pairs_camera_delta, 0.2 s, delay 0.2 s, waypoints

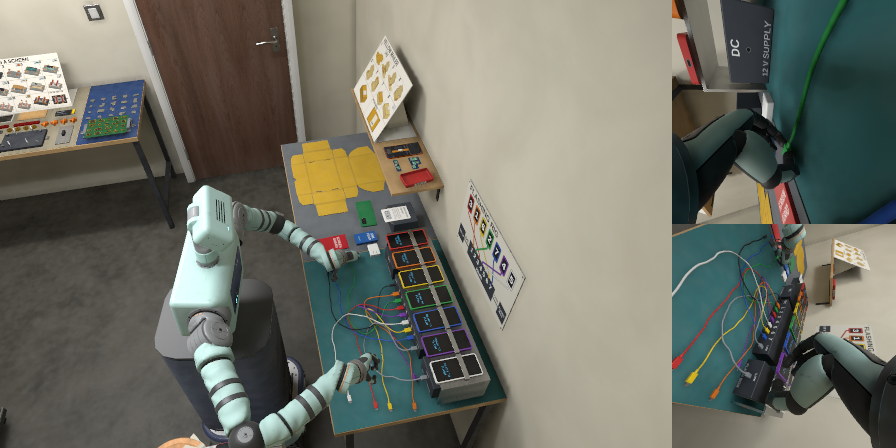R 126 454 1481, 59 61 53, 19 -74 65, 11, tips 15 23 91, 14 56 92, 6 37 63. L 56 141 2062, -11 8 99, -96 25 -13, 3, tips 14 -28 91, 15 -51 93, 5 -36 62. Base. Camera 1635, -3 -67 -75

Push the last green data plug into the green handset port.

R: position x=+0 y=+0 z=+0 rotation rx=+0.1 ry=+0.4 rz=+0.0 grip=-1 thumb thumb_x=+0 thumb_y=+0 thumb_z=+0 index index_x=+1 index_y=-1 index_z=+0 middle middle_x=+0 middle_y=+0 middle_z=+0 | L: position x=-2 y=+1 z=+2 rotation rx=-0.5 ry=-0.8 rz=+0.9 grip=-3 thumb thumb_x=+3 thumb_y=-16 thumb_z=-10 index index_x=+4 index_y=+17 index_z=-11 middle middle_x=+0 middle_y=+0 middle_z=-4 | base forward=+0 left=+0 turn_left=+0.0
